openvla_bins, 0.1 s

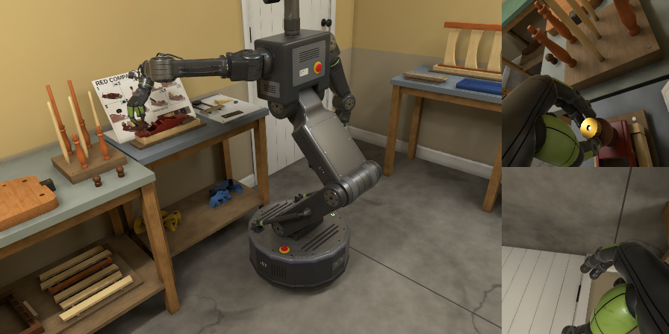R 370 -56 2170, -12 -50 86, -13 86 49, 70, tips 15 5 124, 24 89 125, 6 90 126, -10 40 66, -22 39 60. L -482 -203 1636, 7 88 46, 49 -44 76, 19, tips 15 -30 124, 24 -66 126, 6 -62 125, -10 -40 63, -21 -39 56. Base. Camera 1443, -7 -88 -48

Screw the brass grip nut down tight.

128 128 128 128 128 128 185 128 128 128 128 128 128 128 128 128 128 128 128 128 128 128 128 128 128 131 161 145 11 128 126 128 128 129 127 128 129 128 128 128 127 128 128 128 128 128 128
